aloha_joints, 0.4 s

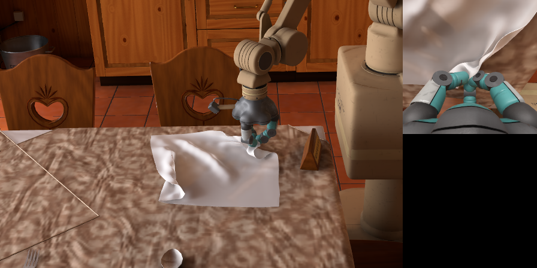R joints -45 42 139 0 90 163, 428 397 807, 0 0 -100, -47 -88 0, 0, tips 0 -13 114, 7 4 111, -8 5 112. Torso joints 12. Camera 424 1849 1603, 8 -88 -47, -100 -7 -5
[-0.785, 0.731, 2.430, -0.002, 1.572, 2.841, 0.00, 0.000, -0.013, 0.114, 0.007, 0.004, 0.111, -0.008, 0.005, 0.112, 0.012]

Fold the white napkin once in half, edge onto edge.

[-0.777, 0.673, 2.414, -0.002, 1.572, 2.833, 0.00, 0.000, -0.002, 0.105, -0.003, -0.002, 0.099, 0.005, -0.002, 0.098, 0.012]
